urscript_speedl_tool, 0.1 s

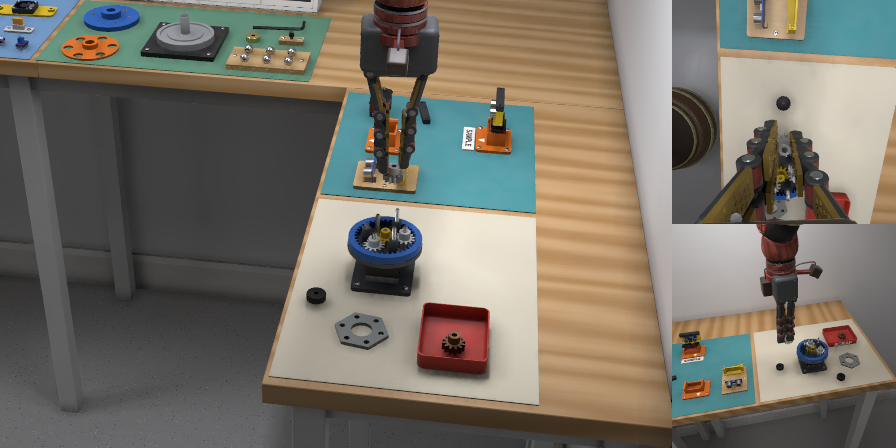R 87 713 1232, 1 100 1, 100 -1 -4, 12. Camera 849, 1 56 83, 100 -2 0

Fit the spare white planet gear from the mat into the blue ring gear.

speedl(in_tool([-0.120, -0.049, 0.039, 0.00, 0.01, -0.09]), a=5)
rq_move(237)
